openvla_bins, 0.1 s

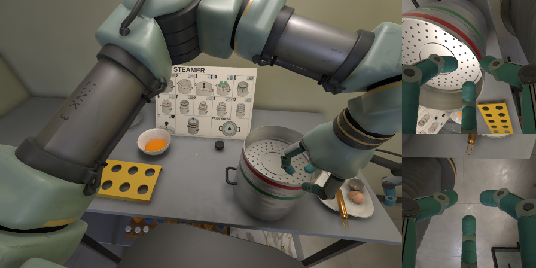R 411 147 353, 1 72 70, 82 39 -41, 30, tips 0 -23 146, 20 12 146, -20 12 146. L 215 85 371, -1 58 81, 4 81 -58, 30, tips 0 23 147, 20 -12 146, -20 -11 146. Base. Head 14 44. Camera 570, 0 -72 -70

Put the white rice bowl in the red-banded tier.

128 128 128 128 128 128 55 128 128 128 128 128 128 128 128 128 118 122 132 126 120 121 96 128 134 128 134 125 128 122 125 128 128 128 128 128 128
